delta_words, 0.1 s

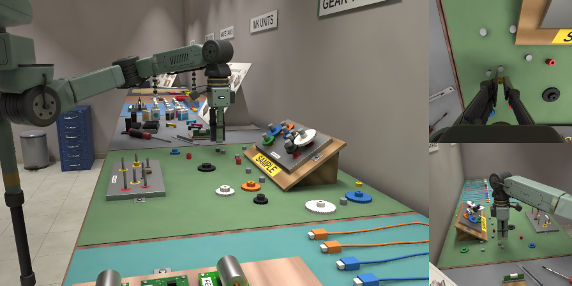R 11 224 1026, 1 100 0, 20 0 -98, 11. Base. Camera 1102, 0 23 97, 100 0 0

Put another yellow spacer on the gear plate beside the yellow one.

R left 44 up 8 near 36 tipaway 0 close 11
